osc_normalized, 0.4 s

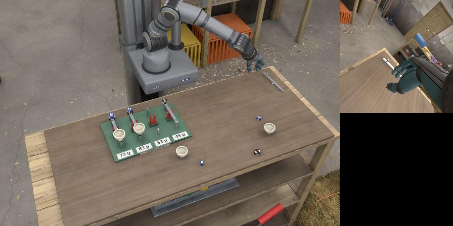R 364 369 122, 0 0 -100, -8 100 0, 24, tips 13 21 105, 20 58 106, 5 58 105. Base. Camera 1424 -463 1160, -65 26 -72, 37 93 -1

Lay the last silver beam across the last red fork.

[0.002, 0.000, -0.001, 0.000, 0.000, 0.000, 0.40, 0.000, 0.000, 0.000, 0.000, 0.000, 0.000, 0.000, 0.000, 0.000, -0.005, 0.536, -0.001]
